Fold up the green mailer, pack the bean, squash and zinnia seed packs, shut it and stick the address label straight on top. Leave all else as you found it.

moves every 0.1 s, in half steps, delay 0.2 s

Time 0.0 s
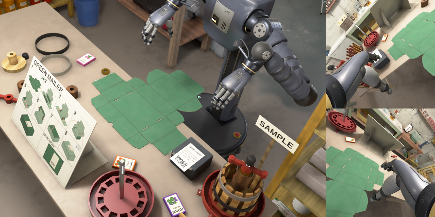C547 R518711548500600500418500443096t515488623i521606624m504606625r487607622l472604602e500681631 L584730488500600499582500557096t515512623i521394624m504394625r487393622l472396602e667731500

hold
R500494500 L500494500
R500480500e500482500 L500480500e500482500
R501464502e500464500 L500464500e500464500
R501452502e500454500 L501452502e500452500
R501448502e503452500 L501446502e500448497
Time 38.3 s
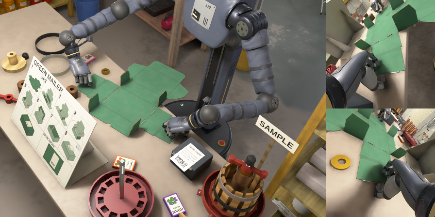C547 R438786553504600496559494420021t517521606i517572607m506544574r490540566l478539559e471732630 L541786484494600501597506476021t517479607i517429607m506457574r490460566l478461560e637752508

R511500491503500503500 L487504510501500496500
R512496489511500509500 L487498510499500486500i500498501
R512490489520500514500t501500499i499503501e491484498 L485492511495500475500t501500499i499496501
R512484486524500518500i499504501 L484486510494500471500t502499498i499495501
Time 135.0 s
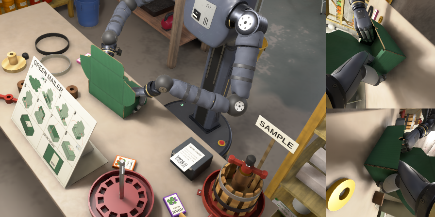C547 R455779546443565449569502427004t515536623i519554625m504556625r487557622l473556609e480740663 L494779511472591471577503436012t515471624i521444626m504444626r487444622l472445610e601750498

Lt503471488i499516493m500508496r501505498l501503499
hold
L500502497505502504500i498514494
L501502496506504508500t503473489l500503499
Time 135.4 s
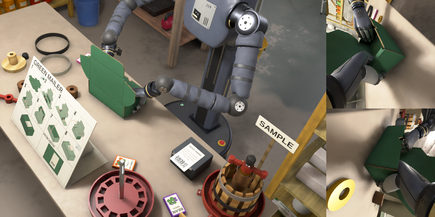C547 R455779546443564449569502427004t515536623i519554625m504556625r487557622l473556609e480740663 L494779511472591471577503436004t515465623i522447624m504446624r488445621l473445609e601750498

L502502494508504509500
L501502493508502509500r500504498l501504499
L501502493506500508500
hold
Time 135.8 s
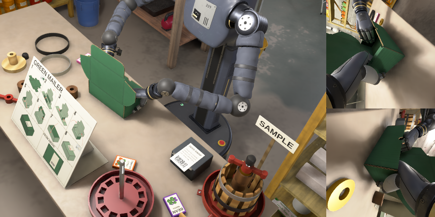C547 R455779546443564448569502427004t515536623i519554625m504556625r487557622l473556609e480740663 L495779511467591476574509433004t515465623i520446625m504445624r488445621l472444610e604750497

Lt503475489i499515493r501505498l502507498
L497502495
hold
hold
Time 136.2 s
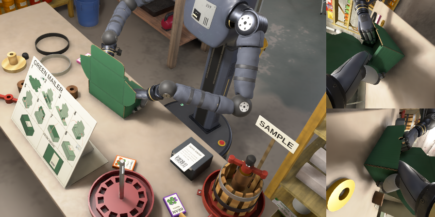C547 R455779546443564448569502427004t515536623i519554625m504556625r487557622l473556609e480740663 L495779511464591477573512433004t515465623i519446625m504445624r488444621l472444610e605750497

L495502493488496505500t503477491i502513495m501506498l502506498
L494504495475494510500t503482493i503511496m501504498r500504498
L492504493471494515500t502485495i502509497m500504499
L494504492470494516500t501487496i500507497m500503499
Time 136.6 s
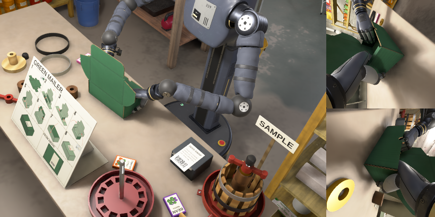C547 R455779545443564448569502427004t515536623i519554625m504556625r487557622l473556609e480740663 L494779510463588471574509433004t515464623i519446625m504445625r488444622l471444610e605750497

L491506489470492516500t500488497i499506498m500502499r500503499
L490506487471492515500t500489497i500505498l503506498
L493506486473492513500t499490497
L493510486475492510500i500504499
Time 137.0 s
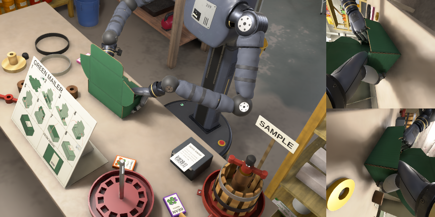C547 R455779546442564449568503426004t515536623i519554625m504555625r487556622l473556609e480741663 L493779510455576453575504434005t516466624i521447625m504445625r487444622l471445610e608754501

L493518486484494507500t497491497m500502499
L495528485l502505498
L495538485492496503500
L496544483t499490497i499505498r501502499l500502499
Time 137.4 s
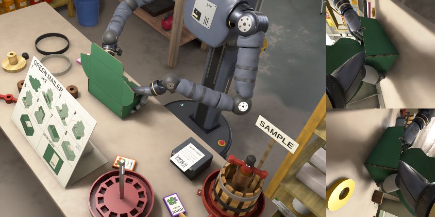C547 R455778546442563449567503426004t515536623i519554625m504555625r487556622l473556609e480741663 L492778510453569444577501436005t517466624i521446625m504445625r487444622l473445610e608757506

L497550485
L497554485
L499554483
L500554484r500501500
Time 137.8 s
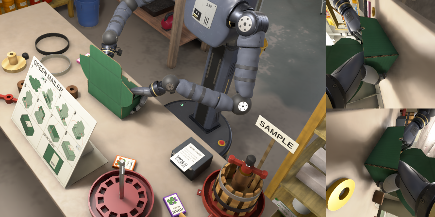C547 R454779546442564450567503426004t515536623i519554625m504555625r487556622l473556609e480741663 L492779509454569445577502437005t517467624i520447624m504445625r488445622l473445610e608757506

hold
hold
hold
R500508497495498503500 L499534492492498503500t500482494i500508497m500504498r500503499e515516523
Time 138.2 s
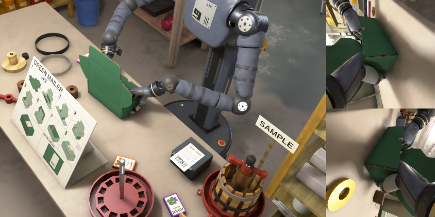C547 R454779546443565451567503426004t515536623i519554625m504555625r487556621l473555609e480741662 L492780509454570446578501437005t517467624i520448624m504445625r488445622l473445610e607757506

R500504497497498503500 L498518496496500502500t501472488i500513494m500506496r500504498e508510515
R500498497495500503500 L498508499495500503500t502472488i500514494
R502496501495500503500 L500502503493500505500t502471487i499515494m500507497
R509496508495502503500 L506502508496502505500
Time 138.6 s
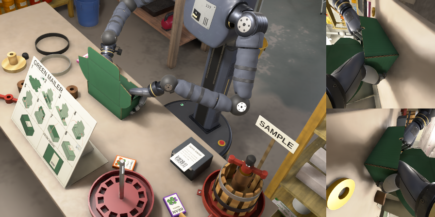C547 R454780546444568453567504426004t515536623i519554625m504555625r487556621l473555609e479741662 L492780509456573447577501436004t517466624i521447624m504446624r488445622l473445610e607757506

R518496516495506503500 L511504512497504503500
R529500525496508502500 L517504517497508503500
R533500529499508502500 L520504520497508503500
R530500526499508502500 L518506518497508503500
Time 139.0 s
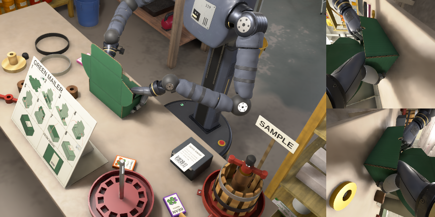C547 R457779548441566453565503424004t515536623i519554625m504555625r487556621l473555609e481741665 L493779511454572448576501434004t516466624i519447625m504446625r487445621l472445610e608757505

R524502521497508500500 L515506516499506502500
R514502512
Rl499499500 L503506505
hold
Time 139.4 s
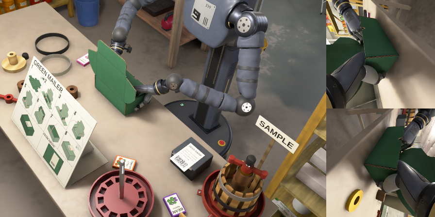C547 R462779554438566456560503420004t515536623i519554625m504555625r487556621l473555609e486744671 L496779514451571450572500430004t516466624i519447625m504446625r487445621l472445610e612756504

hold
L500500500500500500500
hold
Li501516492
hold
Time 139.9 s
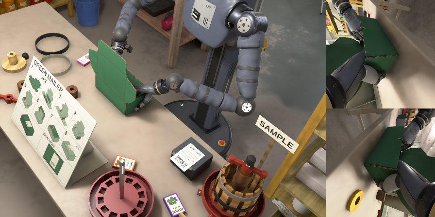C547 R462779554439566456560503420004t515536623i519554625m504555625r487556621l472555609e486744671 L497779515451572450571500430004t516466624i519447625m504446625r487445621l472445609e612755504

L500500500500500500500
Rl501498500
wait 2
Rt502520493i501490496m500494497r500498500 Lt502479493i501512495m501505498r500502499l500501500
Rt501506498i500497499m500498499r500499500l500500499 Lt501494498i500503499m500501499r500501500
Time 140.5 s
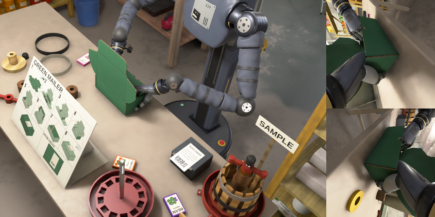C547 R463779554439566456560503420005t515535624i520554625m504555625r487556622l473555610e486744671 L497779515451572450571500430004t516466624i520447625m504446625r487445621l472446610e612755503

Rt500499500i500501500m500501500r500501500l500501500 Lt500501500i500499500m500499500r500499500l500499500
Rt500498500i499502500m500502500r500503500l500502500 Lt500502500i499498500m500498500r500498500l500498500
Rt500497500i499504500m500504500r500504500l500503500 Lt500503500i499497500m500496500r500496500
Rl500504500 Li499497500r500496500l500496500
hold
Lt500499500i501496500m500497500r500497500l501494500
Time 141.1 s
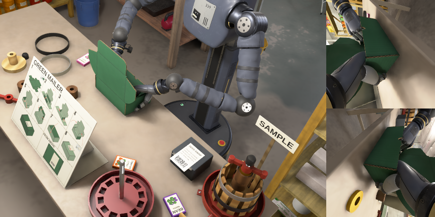C547 R463779554439566456560503420011t515532624i519557625m504558625r487559622l473557609e486744671 L497779515451572450571500430011t516469624i518444625m504443625r487442622l473444610e612755504

Lt499498500i502496500l500494500
Rt500500499
R500498500t500495500i501505500m500506500r500506500l500507500 L500496500t499503500i502494500m500495500r500495500l499494500
R498486499501498498500t500494500i501506500l500509500 L500478500497500503500
